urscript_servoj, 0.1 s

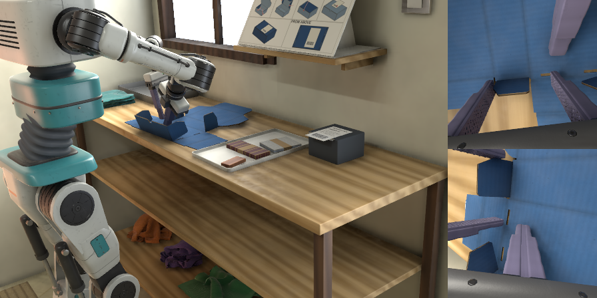R joints 62 16 -88 82 71 -43 67, 484 117 817, 15 61 -78, 0 -79 -61, 0. L joints 64 35 -74 84 69 -78 -44, 543 167 838, 13 -12 -98, -99 0 -13, 89. Torso joints 391. Base. Camera -541 -1432 1350, 60 73 -33, 75 -65 -6
servoj([1.0786, 0.2737, -1.5308, 1.4296, 1.2433, -0.7476, 1.1692]) # right
rq_move(255) # right
servoj([1.1221, 0.6115, -1.2891, 1.4693, 1.1977, -1.3654, -0.7656]) # left
rq_move(77) # left
set_torso([0.391])
set_base([0.000, 0.000, 0.0000])

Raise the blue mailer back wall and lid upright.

servoj([1.0623, 0.2557, -1.5564, 1.3842, 1.2288, -0.7587, 1.1623]) # right
servoj([1.1342, 0.6300, -1.2826, 1.5167, 1.2312, -1.4180, -0.7492]) # left
rq_move(79) # left
set_torso([0.389])
set_base([0.000, 0.000, 0.0004])
